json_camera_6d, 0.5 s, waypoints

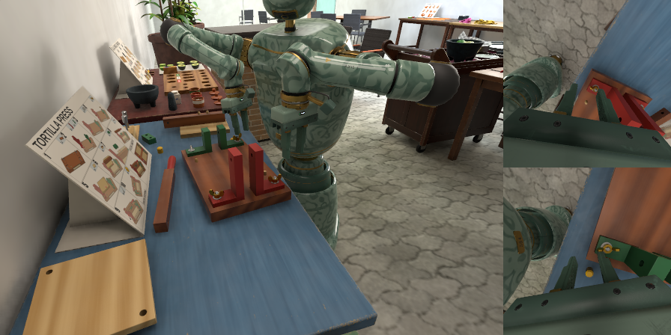R -35 -137 1038, 16 90 41, -60 42 -68, 38. L 105 -42 732, 3 86 51, -81 32 -49, 36. Base. Camera 483, -3 -86 -51
{"right": {"position": [-0.035, -0.137, 1.038], "rotation": [0.782, 0.133, -0.608, -0.601, 0.418, -0.681], "gripper": 0.038}, "left": {"position": [0.105, -0.042, 0.732], "rotation": [0.580, 0.400, -0.710, -0.814, 0.318, -0.486], "gripper": 0.036}, "base": [0.000, 0.000, 0.000]}

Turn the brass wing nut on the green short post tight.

{"right": {"position": [-0.031, -0.118, 1.006], "rotation": [0.784, 0.131, -0.606, -0.598, 0.421, -0.682], "gripper": 0.038}, "left": {"position": [0.105, -0.042, 0.732], "rotation": [0.580, 0.400, -0.709, -0.814, 0.318, -0.487], "gripper": 0.036}, "base": [0.000, 0.000, 0.000]}
